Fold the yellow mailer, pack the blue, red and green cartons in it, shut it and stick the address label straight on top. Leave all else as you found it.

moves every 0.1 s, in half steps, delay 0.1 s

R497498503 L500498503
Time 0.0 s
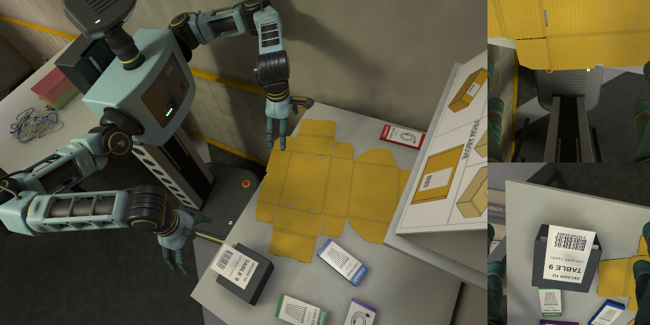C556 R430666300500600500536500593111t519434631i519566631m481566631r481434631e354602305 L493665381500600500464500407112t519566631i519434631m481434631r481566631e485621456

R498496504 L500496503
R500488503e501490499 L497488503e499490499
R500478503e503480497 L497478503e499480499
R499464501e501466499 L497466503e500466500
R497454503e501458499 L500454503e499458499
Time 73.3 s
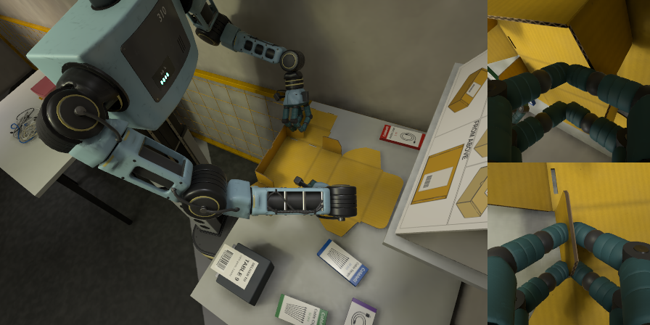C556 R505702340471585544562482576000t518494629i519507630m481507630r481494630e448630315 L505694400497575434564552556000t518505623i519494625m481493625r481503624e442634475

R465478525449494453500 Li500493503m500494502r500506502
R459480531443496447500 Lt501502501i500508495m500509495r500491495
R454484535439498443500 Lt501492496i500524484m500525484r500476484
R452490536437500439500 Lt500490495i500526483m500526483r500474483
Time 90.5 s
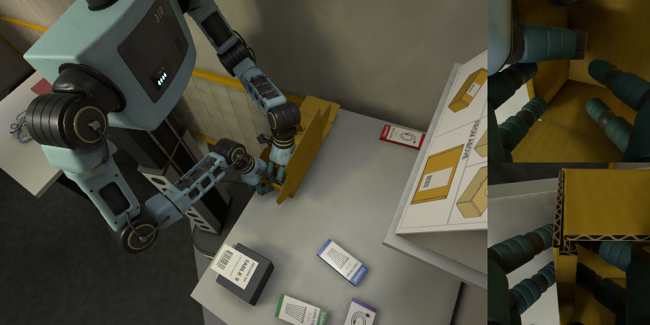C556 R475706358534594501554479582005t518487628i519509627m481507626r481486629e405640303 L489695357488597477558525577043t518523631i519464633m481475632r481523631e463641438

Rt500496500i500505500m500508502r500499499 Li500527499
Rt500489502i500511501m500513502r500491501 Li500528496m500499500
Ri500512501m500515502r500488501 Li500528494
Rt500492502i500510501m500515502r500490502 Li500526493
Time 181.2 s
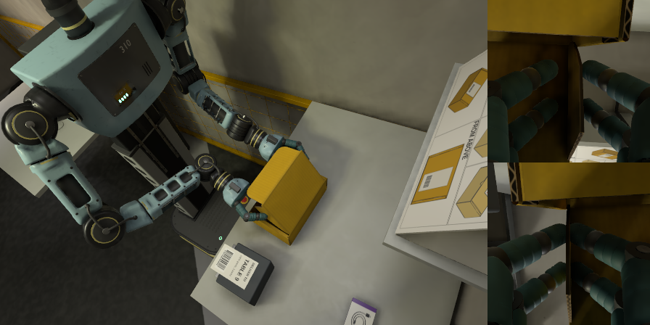C556 R474686323573531439565496576000t518493627i519506628m481506629r481494628e379647308 L502686360578531446556504583021t518519630i519482630m481482630r481518630e412661450

L489500508500502500500t500501501
L472500523502504499500t500497500m500499500r500499500
Rm500465470r500534473 L450498539t500496500m500499500r500499500
L434492556
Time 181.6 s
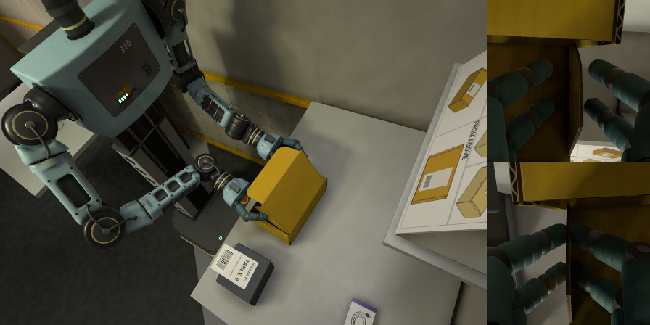C556 R474686323573531439565496576000t518493627i519506628m481506629r481494628e379647308 L500686362578531445557504582027t518522631i519480631m481480631r481522631e411661451

L436474572501500502500t500498499i500504499m500504499r500495499
L454452586504500505500t500489496i500517494m500518494r500482494
L481420576509500516500t500495499i500507498m500508498r500492498
L499392546519504536500t500488496i500517493m500517493r500483493
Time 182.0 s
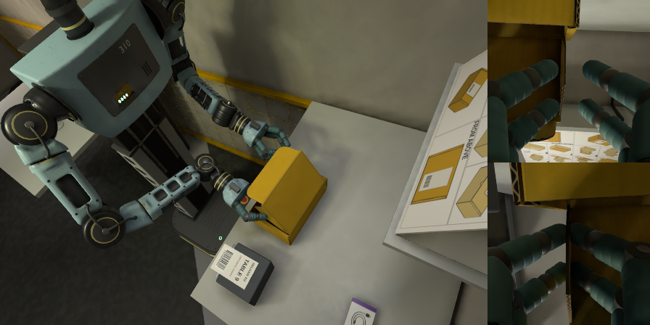C556 R474687323573531439565496576000t518493627i519506628m481506629r481494628e379647308 L490681374577534445557503582012t518515629i519488628m481488629r481513629e403657464

L500384500530508555500t500505502i500491503m500491503r500508503
Rt500517491m500464469 L486394458538512569500i500490504
L469422424542514574500t500508503
L456456396539516570500r500506502
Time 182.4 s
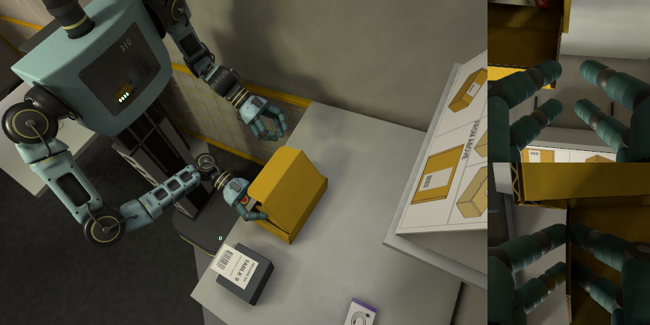C556 R474686323573531439565497576000t518493627i519506628m481506629r481494628e379647308 L490664375559564452558508581017t518517630i519485630m481485630r481515630e422659467

L450484385537514564500
L452498387533512558500e551464319
L465508409525508544500e528462366
L488522439515506527500
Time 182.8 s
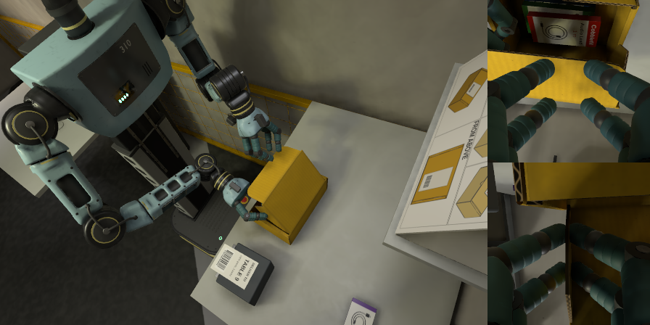C556 R474687323573531439565497576000t518493628i519506628m481506629r481494628e379647308 L481662356527590466559513579022t518519631i519481631m481482631r481519631e438659433

L505534469503502508500
L512536489495500496500
Rt500509496i500481489m500479487r500519489 L508528497491498492500
Rt500500499i500501500m500501500r500501500
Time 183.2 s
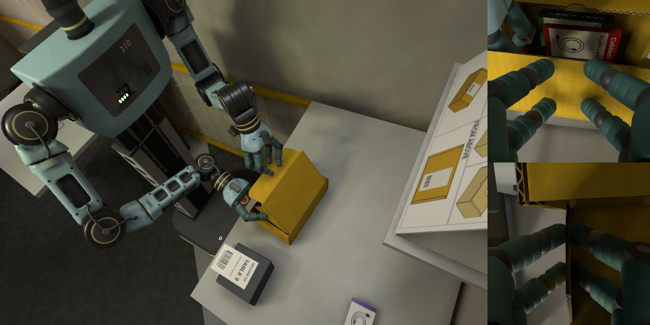C556 R474687323573531439565497576000t518493628i519506628m481506629r481494628e379647308 L481668350521592468560514579022t518519631i519481631m481481631r481519631e439656425

Rt500498500i500502500m500502500r500498500
Rt500496500i500504500m500504500r500496500
Rt500491501i500509500m500509500r500490500
Rt500488502i500511501m500512501r500487501 Lr500502501
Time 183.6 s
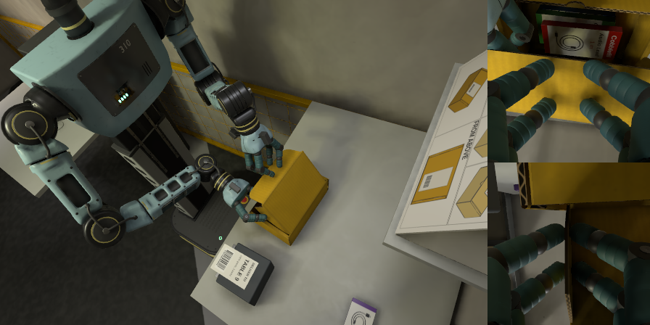C556 R474687322573531439565497576003t518489628i519509629m481510629r481491629e379647309 L482668350523591466560514579022t518519631i519481631m481481631r481518631e438657426

Rt500488503i500509502m500513502r500489502 Lr500503501
Rt500494502i500506502m500511502r500494502
R488498511498500497500t500499501m500508501 Lt500501501
R467500526490498490500i500502501
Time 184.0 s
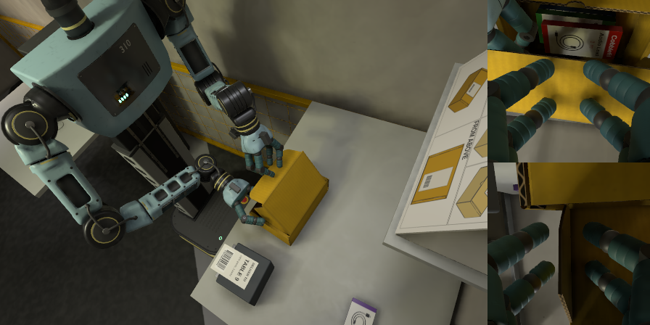C556 R474687322573531439565496576025t518477631i519519630m481523631r481479630e379647308 L482668350523591466560514579022t518519631i519481631m481481631r481518631e438657426

R446504545489498488500 L500508503496500495500r500504501
R428508558491498492500t500501500m500499500e476518515 L497512502489498485500
R424502531504498502500m500496500 L494516505485496476500
R427492479519494516500m500495500 L494520505483496473500t500499499
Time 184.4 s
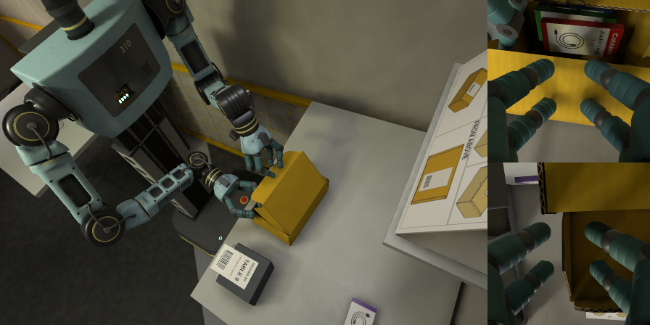C556 R465687330575524439564497577025t518479631i519520631m481526631r481479631e375649310 L482670349528589463560514579023t518520632i519481631m481481631r481518631e437658428

R449478423534492530500t500504500i500495500m500495500r500504500 L494520505480496473500
R476466393544488537500m500495500 L495522504480496473500
R515456392547488537500t500504500i500495500m500495500r500504500e460398405 L495518504482496476500r500503502
R554448408546488536500t500504500i500495500m500495500r500504500
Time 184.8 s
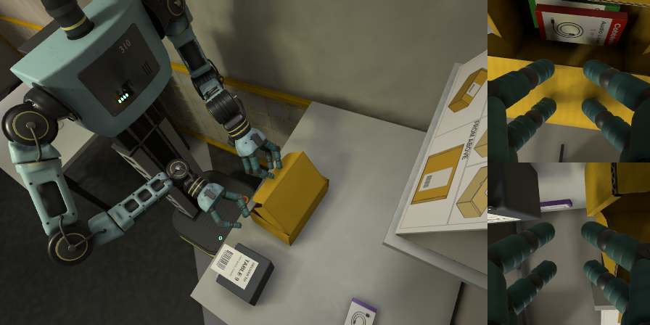C556 R457685318572548450560492579018t518482631i519517631m481520631r481482631e364641298 L481673350543578455560512579022t518519631i519481631m481481631r481519631e432661438

R585446423545488534500t500504500i500495500m500495500r500504500
R600444429545488534500t500504500i500495500m500495500r500504500
R603448444548488535500t500504500m500495500r500504500
R608452471550488538500t500504500m500495500r500504500
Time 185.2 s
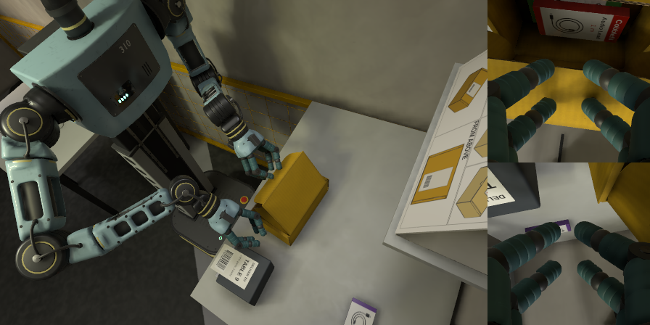C556 R471677304562572471557483580008t518487631i519511631m481514631r481486631e367627288 L481674350547575453560512579022t518519631i519481631m481481631r481519632e430662442

R602464514553486538500t500506498i500489496m500489496r500510496 Lr500503500
R594480560550486538500t500501500i500499500m500498500r500502500 L500500503
R577496595546486536500t500508497i500487494m500487494r500512495 Lr500502500
R566504608542488534500t500498501i500503501m500502501r500497501
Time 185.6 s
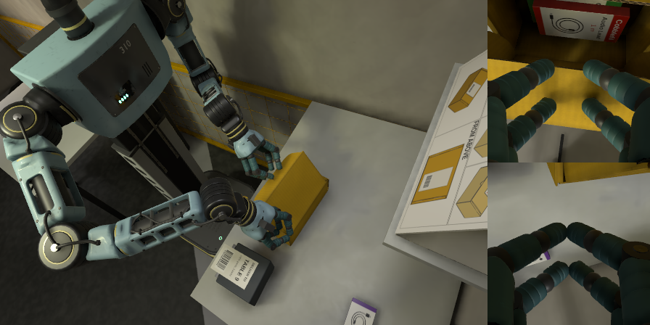C556 R488672307545589500556472578000t518491630i519506630m481508630r481492629e386621290 L481674350547575453560512579022t518519631i519481631m481481631r481520631e430662442

R547512602533490525500t500498501i500504501r500497501
R525518585i500505502m500504502r500497502
R505520558508498504500
R495512531
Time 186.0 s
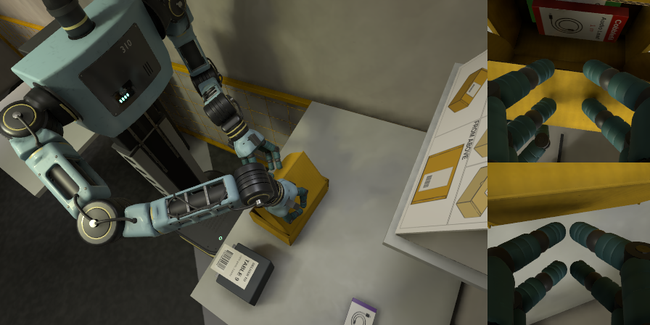C556 R496674324532593518557466575002t518490631i519509631m481509631r481490630e402621301 L481674350547575453560512579022t518519631i519481631m481481631r481520631e430662442

Lr500501500
hold
hold
R493506508t501500500 L498516504495500486500r500499500
